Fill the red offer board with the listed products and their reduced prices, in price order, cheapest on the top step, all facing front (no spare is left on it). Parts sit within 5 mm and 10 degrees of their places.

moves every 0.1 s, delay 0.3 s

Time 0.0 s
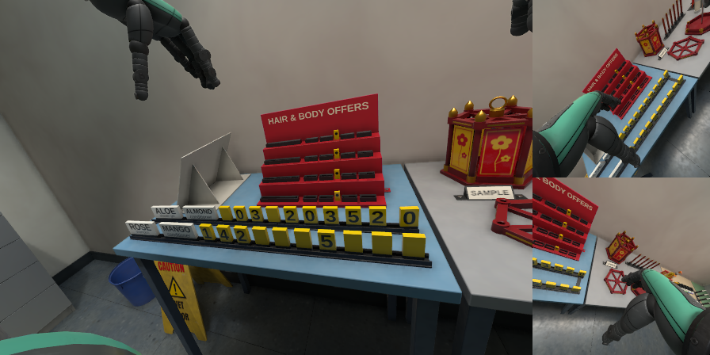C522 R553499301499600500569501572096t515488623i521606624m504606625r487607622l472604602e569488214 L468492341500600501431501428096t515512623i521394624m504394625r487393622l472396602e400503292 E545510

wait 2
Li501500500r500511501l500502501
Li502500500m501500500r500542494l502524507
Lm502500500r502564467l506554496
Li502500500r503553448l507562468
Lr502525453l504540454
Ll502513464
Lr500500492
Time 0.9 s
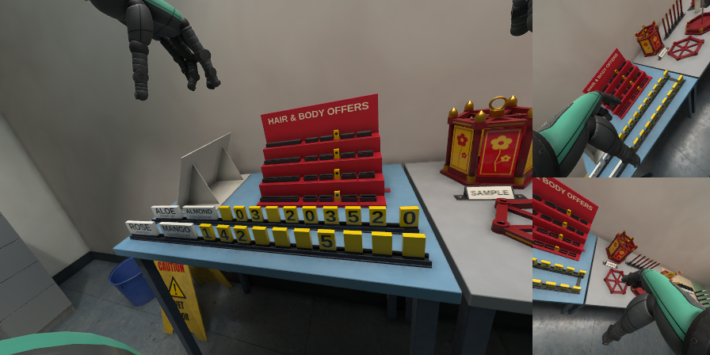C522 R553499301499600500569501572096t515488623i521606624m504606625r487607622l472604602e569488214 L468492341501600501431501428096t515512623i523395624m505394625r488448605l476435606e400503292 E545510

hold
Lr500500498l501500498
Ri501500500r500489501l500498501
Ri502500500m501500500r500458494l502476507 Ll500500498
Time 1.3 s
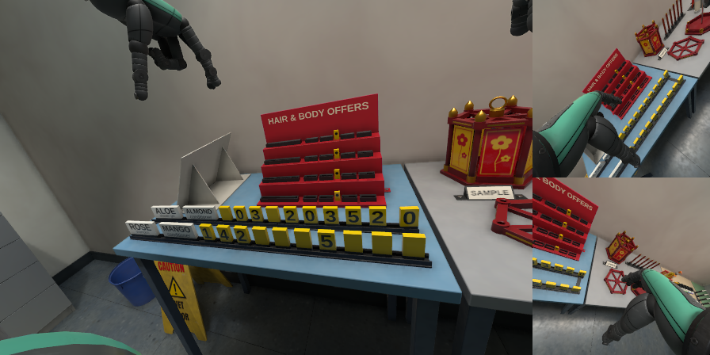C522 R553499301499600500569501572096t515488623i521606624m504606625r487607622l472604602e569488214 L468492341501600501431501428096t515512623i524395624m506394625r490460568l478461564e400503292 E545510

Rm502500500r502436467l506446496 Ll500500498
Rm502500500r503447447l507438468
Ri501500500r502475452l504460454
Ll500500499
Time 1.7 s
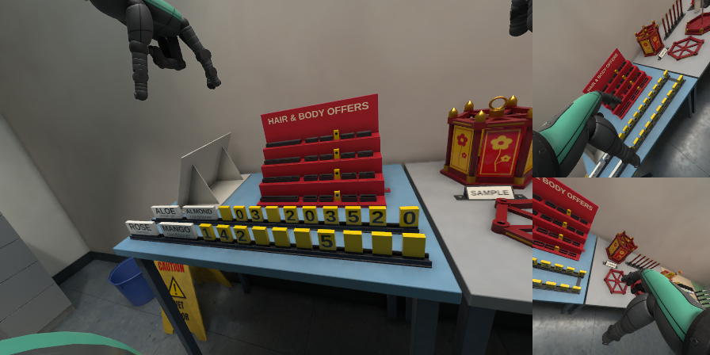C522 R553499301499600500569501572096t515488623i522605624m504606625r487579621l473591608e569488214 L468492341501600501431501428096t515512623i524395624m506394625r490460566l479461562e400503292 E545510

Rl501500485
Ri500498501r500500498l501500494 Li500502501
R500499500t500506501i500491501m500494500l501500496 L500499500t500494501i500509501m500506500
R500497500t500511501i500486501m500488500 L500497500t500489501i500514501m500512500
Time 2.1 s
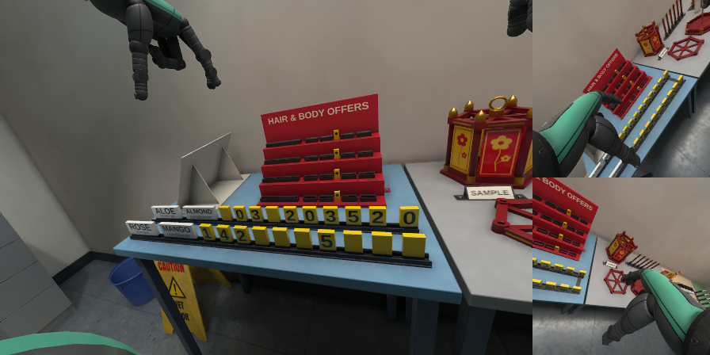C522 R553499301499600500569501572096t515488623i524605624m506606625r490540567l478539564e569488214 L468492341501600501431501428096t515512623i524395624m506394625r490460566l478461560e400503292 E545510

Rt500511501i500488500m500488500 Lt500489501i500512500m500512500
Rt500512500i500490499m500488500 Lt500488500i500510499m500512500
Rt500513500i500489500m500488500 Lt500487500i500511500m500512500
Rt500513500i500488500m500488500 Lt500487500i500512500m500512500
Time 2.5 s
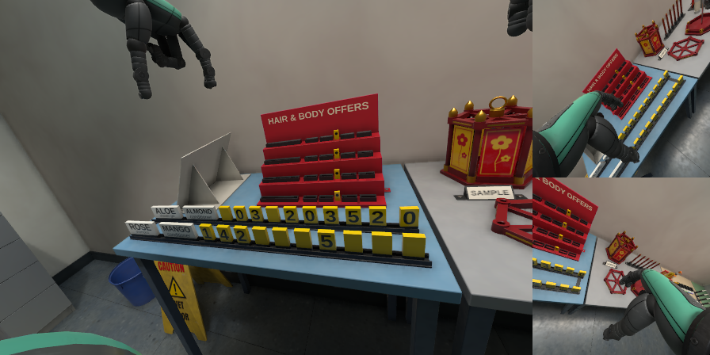C522 R554498301499600500570501572082t515497624i524592626m506596625r490540567l479539560e569488214 L468491341501600501431501428082t515503624i524408626m506404625r490460566l478461560e400502292 E545510

Rt500513500i500487500m500488500 Lt500487500i500513500m500512500
Rt500512500i500490500m500488500 Lt500488500i500510500m500512500
Rt500510500i500495500m500493500 Lt500490500i500505500m500507500
Rt500502500i500497500m500495500 Lt500498500i500503500m500505500
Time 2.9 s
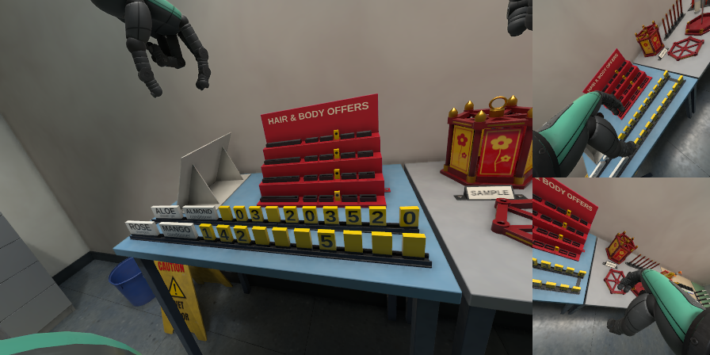C522 R554498301499600500569501572057t515510624i523580625m506584625r490540567l479539560e569488214 L468491341501600501431501428057t515490624i524420625m506416625r490460566l478461560e400502292 E545510

Rt500502500m500497500 Lt500498500m500503500
R500500500t500502500i500497500r500500499e501497499 L500500500t500497499i500503499m500503499e498498500
Rt499500500i500499500e502495498 Lt499500500i500501500m501501500e496497500
R500500499t500503500i500498500m500498500e502493497 Lt500497500i500502500m500502500e495496501
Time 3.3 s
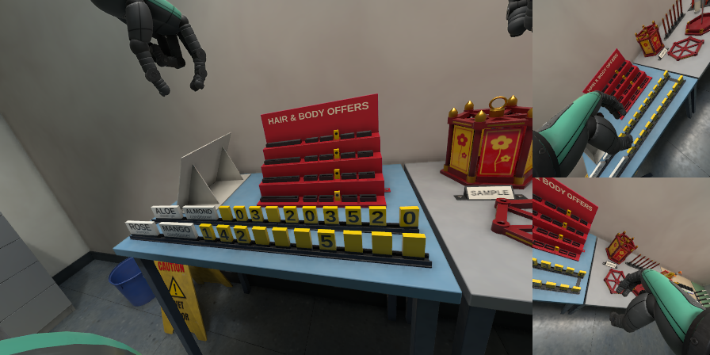C522 R554498301499600500569501572039t515520624i523573625m506574625r490540567l479539560e569488214 L468491341501600501431501428039t515480624i524427625m506426625r490460566l478461560e400502292 E545510

Rt500501500i500501500m501500500e503493497 L500501499t501491499i499504500m500505499r500499498l501499498e495497501
Re503492497 Lt500499500i500499500m500500501r501500500l501500500e494496501
Rm500501500e502491496 Lm500498500r500500501e493495501
Re502489496 L500501500r500500501e493495501
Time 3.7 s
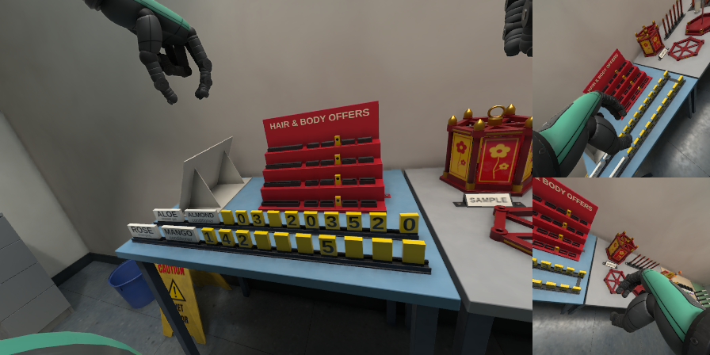C521 R555502303500600500570501572035t515521624i523571625m506572625r490540566l479539560e571490215 L469495342501600501431501428034t515478624i524429625m506429625r490460566l478461560e401505294 E545510

R500501500e502489496 Lm500499500e493495501
Re502488495 Le492494501
Re502487495 Le492494502
Re502485495 L500500500e492493502
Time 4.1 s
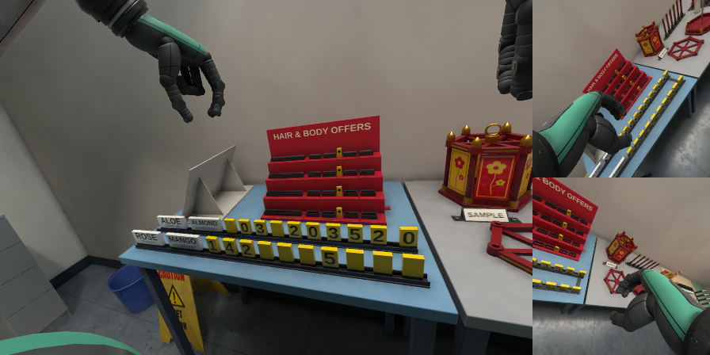C520 R557508305499600500570501571035t515522624i523572625m506572625r490540566l479539560e574492215 L472501345500600501430501428035t515478624i524428625m506428625r490460566l479461560e401509297 E545510

Re502485495 L499501500e492494503
Re502484495 Le492494503
Re502484495 Le493495504
Re501483496 Le494496505
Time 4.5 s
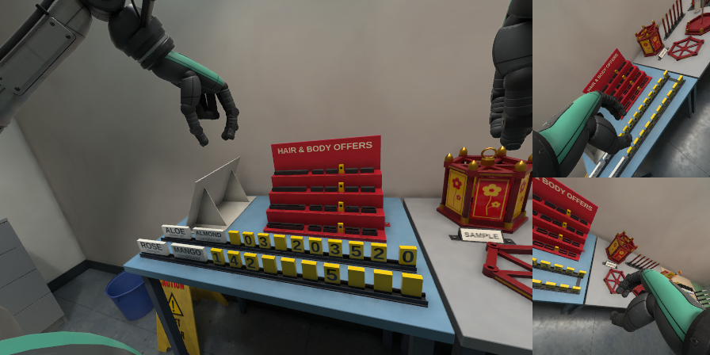C518 R561518308500600500570501571035t515522624i523572625m506572625r490540566l479539560e578496216 L476510348501600501430501429035t515478624i524428625m506428625r490460566l479461560e401516302 E545510

Re501483496 L500501499e495498505
Re500483496 L499501500e495499505
Re500484497 Le497500505
Re500485497 L500500499e497498504
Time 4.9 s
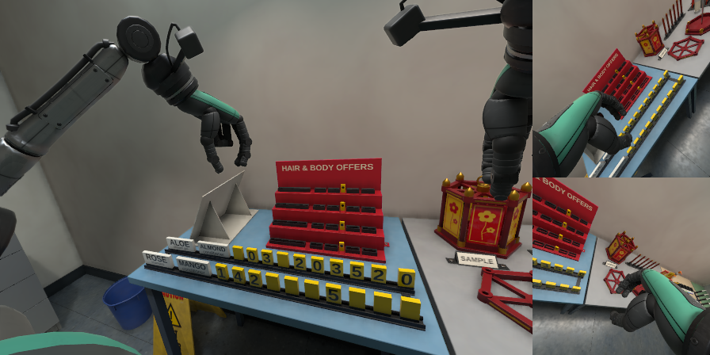C516 R565529312500600499571501571035t515522624i523572625m506572625r490540566l479539560e582500218 L480522352501600501430501429035t515478624i524428625m506428625r490460566l479461560e402525307 E545510

R500500500e500485498 Le494490497
Re500485498 Le489479489
Re500484498 Le487473485
Re500483498 Le487470484
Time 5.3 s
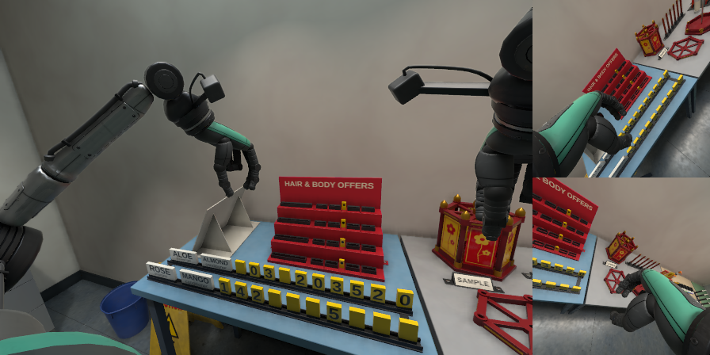C515 R569539315500600499571501571035t515522624i523572625m506572625r490540566l479539560e585503219 L484532356501600501429501429035t515478624i524428625m506428625r490460566l479461560e404535313 E545510

Re500483498 L499500500e488470485
Re500483499 Le490471486
R500500500e499483499 L499500500e491473488
Re499484499 Le493474490
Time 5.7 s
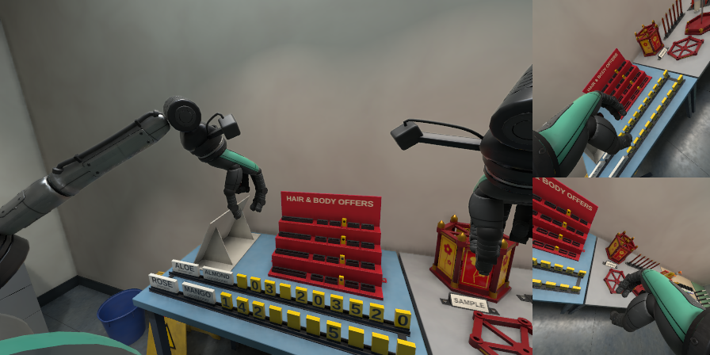C513 R572550318500600499571501570035t515522624i523572625m506572625r490540566l479539560e588507222 L488542359500600501429501430035t515478624i524428625m506428625r490460566l479461560e403536311 E545510

Re500485500 Le494476492
Re500485500 Le494476493
R500499500e500484500 Le495475493
Re500485501 Le495476494
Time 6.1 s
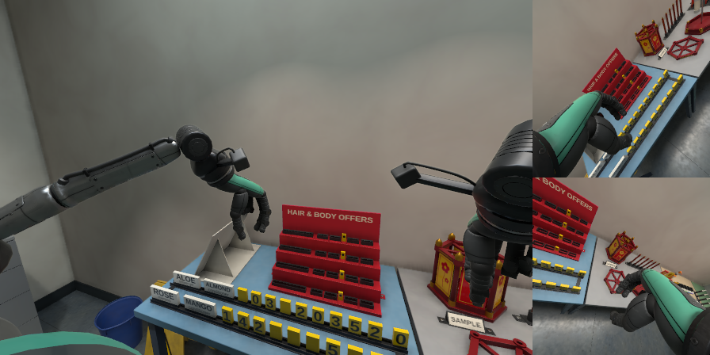C512 R575560320500600499571501570035t515522624i523572625m506572625r490540566l479539560e591510224 L490553362500600501429501430035t515478624i524428625m506428625r490460566l479461560e401534309 E545510

Re500484501 Le496476495
Re500484501 L499499499e496475495
Re500484502 Le497475495
R500500500e500486502 Le498478497
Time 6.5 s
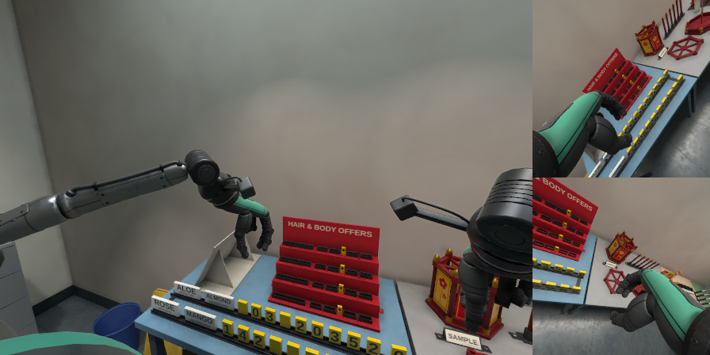C511 R577570322500600499571501570035t515522624i523572625m506572625r490540566l479539560e593514226 L492563364501600501429501430035t515478624i524428625m506428625r490460566l479461560e401535308 E545510

R500499500e500488502 Le499481498
Re500490501 Le499484499
Re500491501 Le499486499
Re500492501 L500499500500499500500e500488499
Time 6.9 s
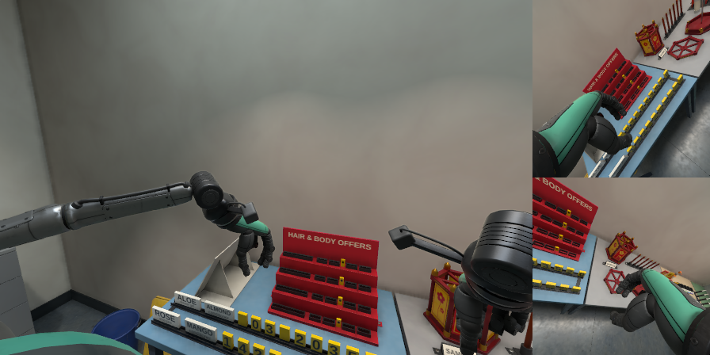C510 R578579324500600499571501570035t515522624i523572625m506572625r490540566l479539560e594517228 L494572365501600501429501430035t515478624i524428625m506428625r490460566l479461560e401534308 E545510

Re500493501 Le500489500
Re500494501 Le500491500
R500498500e500495501 Le499492500
Re501496500
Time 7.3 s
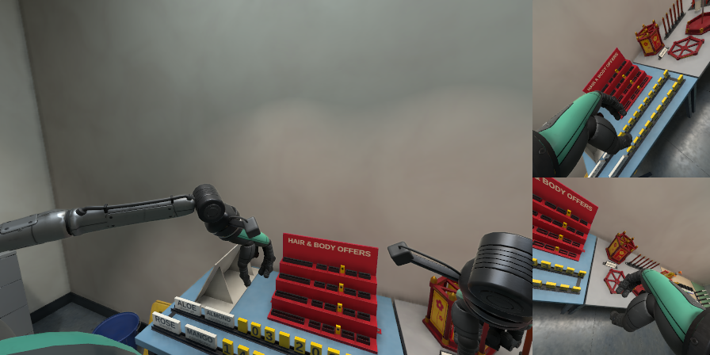C510 R579585324500600499571500570035t515522624i523572625m506572625r490540566l479539560e595519229 L494578365501600501429501429035t515478624i524428625m506428625r490460566l479461560e401533308 E545510

hold
hold
hold
L500498500
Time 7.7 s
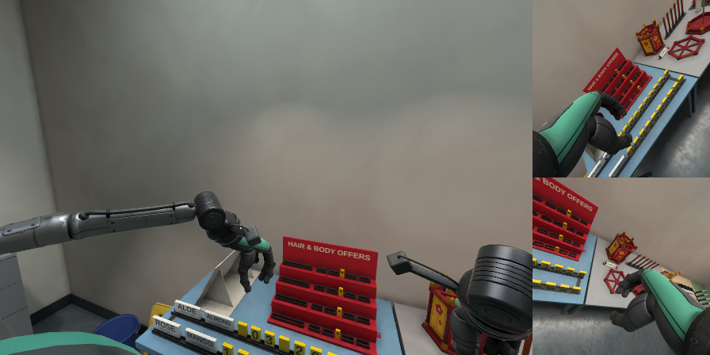C510 R579588325500600500571500570035t515522624i523572625m506572625r490540566l479539560e595520230 L494581366501600501429501429035t515478624i524428625m506428625r490460566l479461560e402533308 E545510

hold
hold
hold
B501501501
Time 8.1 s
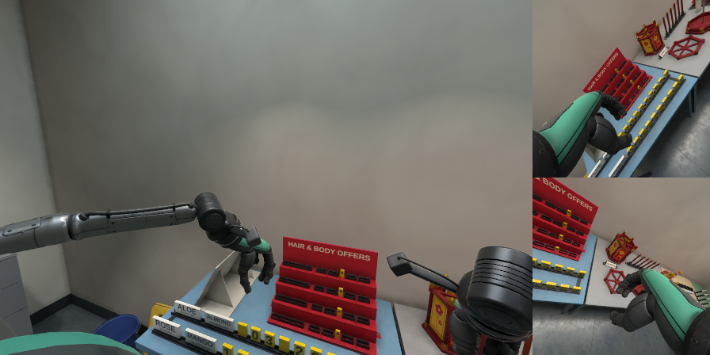C510 R579588325500600499571500570035t515522624i523572625m506572625r490540566l479539560e595520230 L494581366501600501429501429035t515478624i524428625m506428625r490460566l479461560e402533308 E545510

B504507504
B509515509
B514523515
B519531520
B523539524
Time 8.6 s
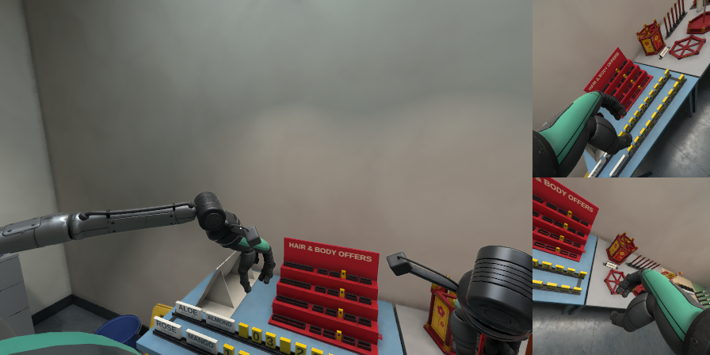C510 R579588325500600500571500570035t515522624i523572625m506572625r490540566l479539560e594520232 L494580366500600501429501429035t515478624i524428625m506428625r490460566l479461560e401533310 E545510

B527546528
B530551532
B533555535
B534559537
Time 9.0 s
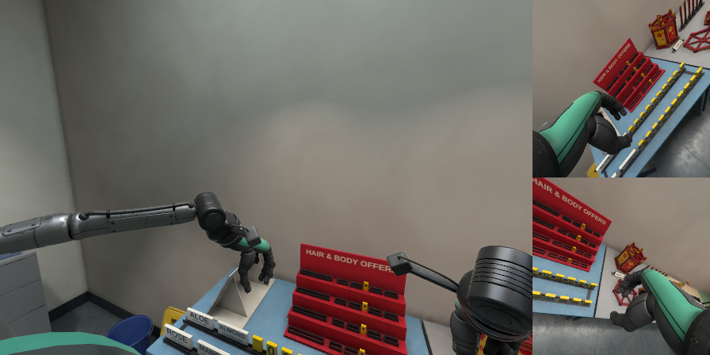C510 R579588325500600500571500570035t515522624i523572625m506572625r490540566l479539560e595520227 L494581366500600501429501429035t515478624i524428625m506428625r490460566l479461560e403533307 E545510

L499500501 B535561539
B536562539
B536562539
B535561538
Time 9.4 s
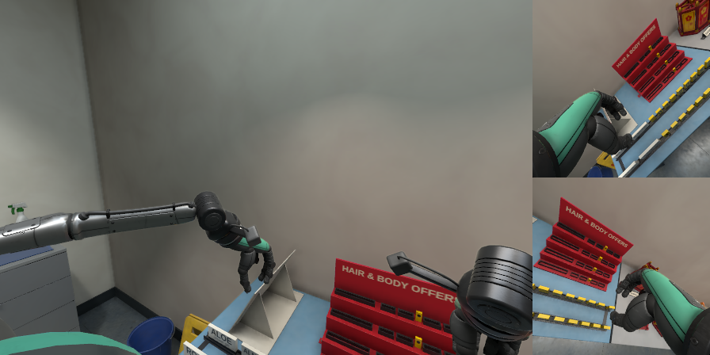C510 R579588325500600500571501570035t515522624i523572625m506572625r490540566l479539560e594520230 L494581366500600501429501429035t515478624i524428625m506428625r490460566l479461560e401533309 E545510

B533558537
B532554534
B529549531
B526543527
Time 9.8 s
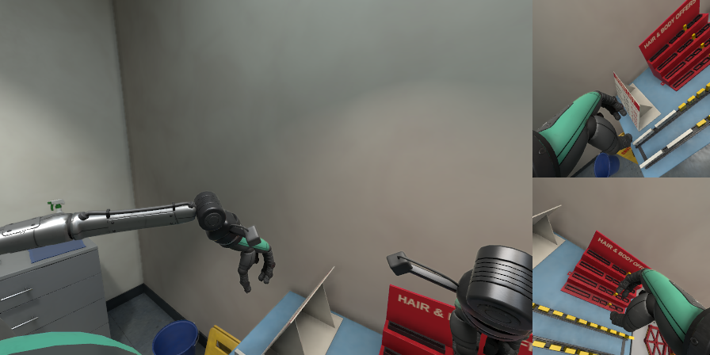C510 R579588324500600499571501570035t515522624i523572625m506572625r490540566l479539560e595520229 L494581366501600501429501429035t515478624i524428625m506428625r490460566l479461560e402533307 E545510

B521536523
B517529519
B513521514
B508513508
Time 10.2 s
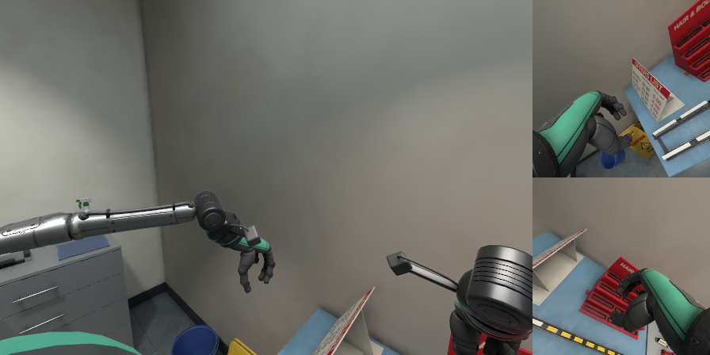C510 R579588324500600499571501570035t515522624i523572625m506572625r490540566l479539560e595520229 L494581365501600500429501429035t515478624i524428625m506428625r490460566l479461560e402533307 E545510

hold
hold
hold
hold
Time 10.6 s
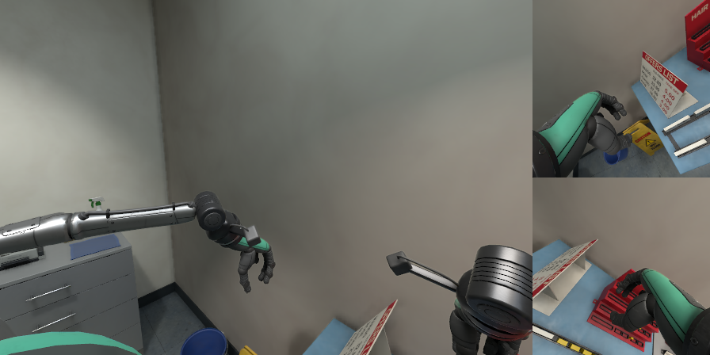C510 R579588324500600499571501570035t515522624i523572625m506572625r490540566l479539560e595520229 L494581365501600500429501429035t515478624i524428625m506428625r490460566l479461560e402533307 E545510

hold
hold
E496503
E477519
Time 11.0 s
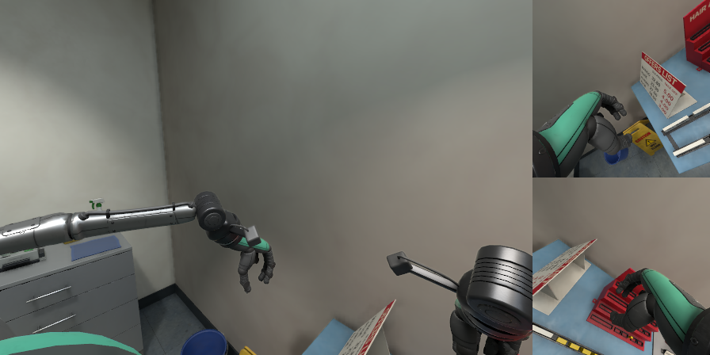C510 R579588325500600500571500570035t515522624i523572625m506572625r490540566l479539560e595520231 L494580366501600501429501429035t515478624i524428625m506428625r490460566l479461560e401533309 E545510

E446544
E411572
E384593
E373603
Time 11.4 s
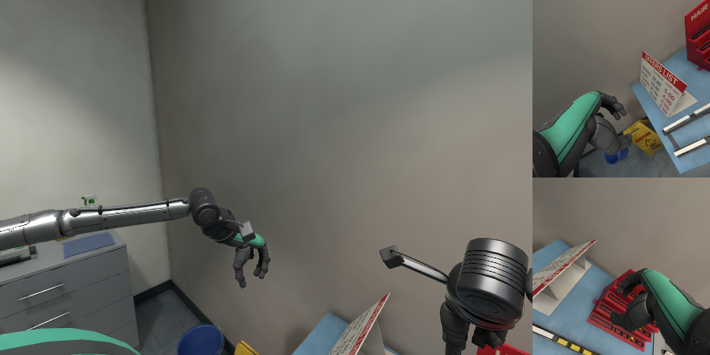C513 R572586330500600499566500575035t515522624i523572625m506572625r490540566l479539560e595519237 L484579365501600501435501424035t515478624i524428625m506428625r490460566l479461560e396532300 E540513

E380597
E404578
E439549
hold
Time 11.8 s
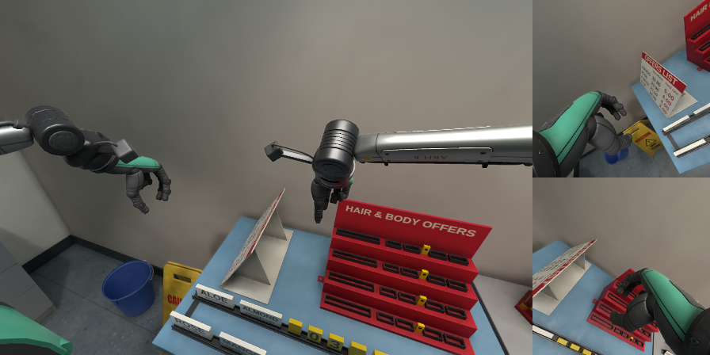C536 R515578354500600500522500597035t515522624i523572625m506572625r490540566l479539560e579510282 L421571343500600501478501402035t515478624i524428625m506428625r490460566l479461560e374523245 E512536

hold
hold
hold
hold
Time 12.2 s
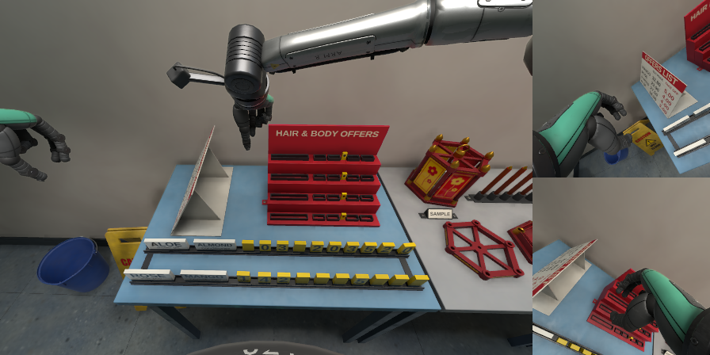C546 R489574356500600500502500600035t515522624i523572625m506572625r490540566l479539560e566507299 L400567326500600501499501400035t515478624i524428625m506428625r490460566l479461560e373520220 E500545

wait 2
R499501498499501502500
R497505494496503506500
R494510489491505512500
R490513484485509519500e513512502
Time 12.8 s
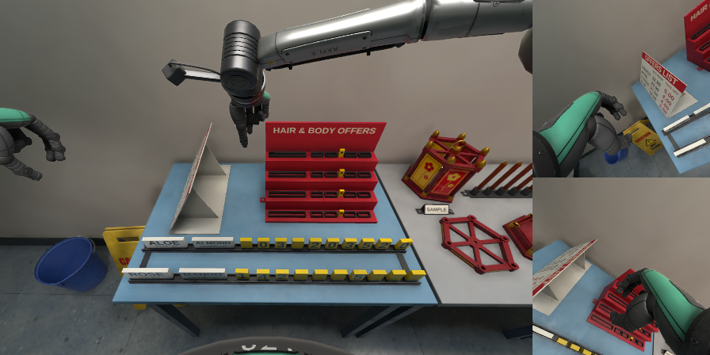C546 R488575355499600499502501600035t515522624i523572625m506572625r490540566l479539560e566507299 L399567326500600501499501400035t515478624i524428625m506428625r490460566l479461560e373520219 E500546

R486513479480513526500e517516502
R483510474475518531500e523521501
R482506471470523535500e527526500
R482498473464528539500e531530497
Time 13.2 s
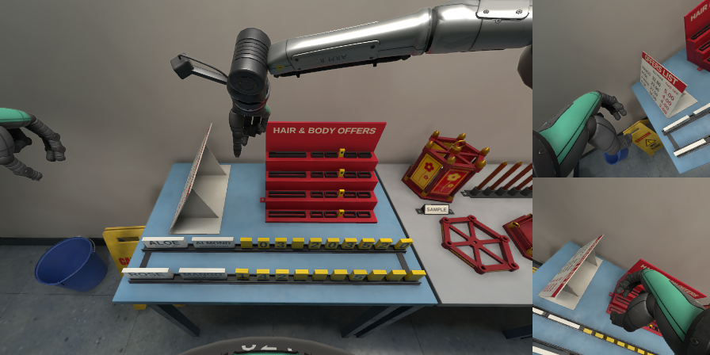C546 R484579350479597485510517598035t515522624i523572625m506572625r490540566l479539560e569510300 L399567325500600501499501400035t515478624i524428625m506428625r490460566l479461560e374520219 E500546

R484489478458534542500e534535494
R491481487452539543500e538538489
R501474498446543544500e537537485
R514472512441545544500e540536478
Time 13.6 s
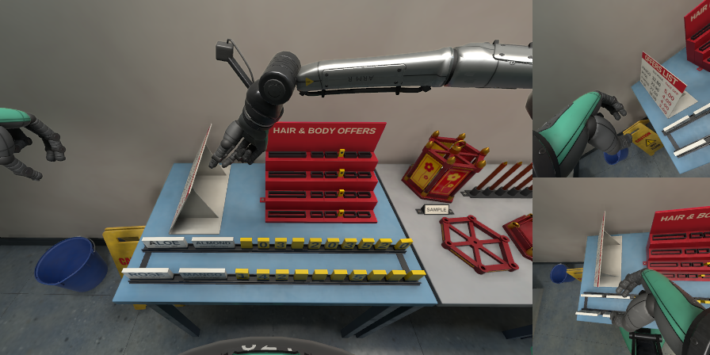C546 R473578337420551468519572566035t515522624i523572625m506572625r490540566l479539560e583524299 L399567325500600501499501400035t515478624i524428625m506428625r490460566l479461560e374520219 E500546

R530476524437547543500e539538473
R546481534434548543500
R562495539431549543500
R576510539430549543500
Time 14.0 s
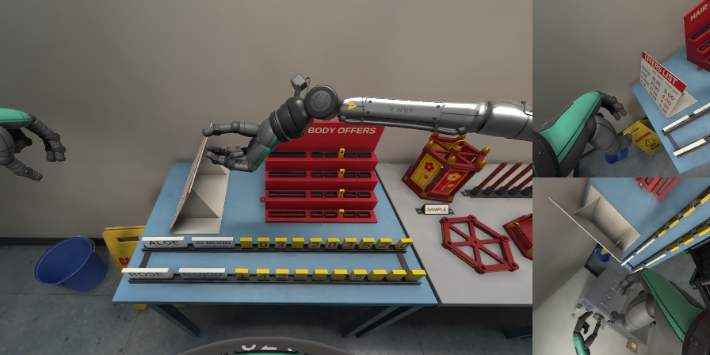C546 R475566341401488509488599498035t515522624i523572625m506572625r490540566l479539560e595535294 L399567325500600501499501400035t515478624i524428625m506428625r490460566l479461560e373520219 E500546

R585525534432548543500
R591538523435548543500
R592548510438548541500
R589553495442547539500
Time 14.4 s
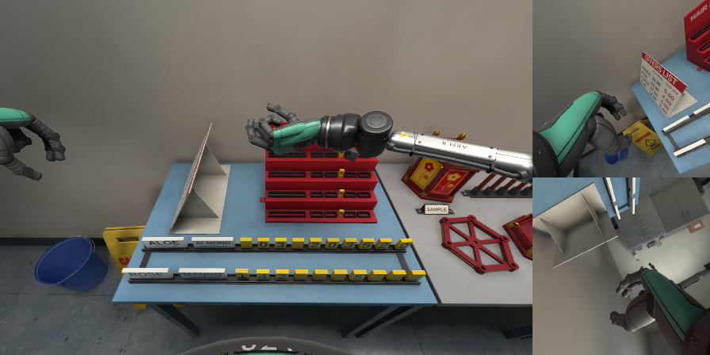C546 R504566359449489585419540457035t515522624i523572625m506572625r490540566l479539560e611546279 L399567325500600501499501400035t515478624i524428625m506428625r490460566l479461560e373520219 E500546

R583554482448547536500
R575552471453546532500
R566547464458545528500
R557540459464542524500
